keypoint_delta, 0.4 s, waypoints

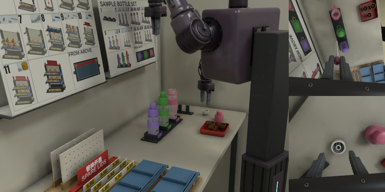R 347 545 1712, -1 100 0, 37 0 -93, 51. L 54 116 1511, 1 100 2, 66 0 -75, 11. Base. Camera 632, -1 28 96, 100 3 0

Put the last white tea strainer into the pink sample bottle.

R501552495500499501500500501 L500500500497500504503500497 B500500500
